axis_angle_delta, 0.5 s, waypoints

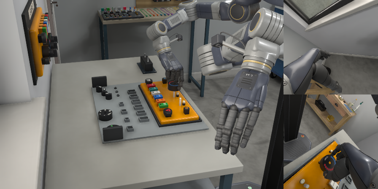R 390 -159 91, 0 0 -100, -34 94 0, 33, tips 15 13 124, 15 78 125, 7 45 63, -10 42 56, -22 42 51. L 473 505 282, 0 0 -100, -73 -68 0, 96, tips 15 12 123, 21 -106 124, 4 -106 125, -13 -107 122, -28 -104 102. Base. Camera 785 1051 673, -18 -88 -45, -98 21 -1

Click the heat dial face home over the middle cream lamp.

right position: 0.0 0.0 -1.3; rotation: 0.48 0.77 -0.42 0.2; gripper: 1.8; thumb: 0.1 2.1 -0.4; index: 0.2 -2.1 -0.4; middle: 0.0 0.0 0.0; ring: 0.0 -0.1 0.1; little: 0.0 0.0 0.0
left position: 0.0 0.0 0.0
base: 0.0 0.0 0.0
